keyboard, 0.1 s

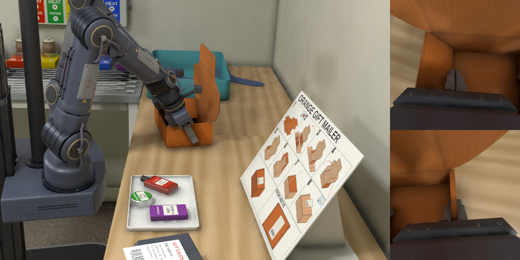R 16 646 1556, 46 88 13, 25 2 -97, 9. L -32 642 1718, 51 84 20, 24 9 -97, 3. Base. Camera 677, 1 37 93, 100 -3 0

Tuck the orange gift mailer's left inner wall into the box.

R> x9 L> f3 w1 z40
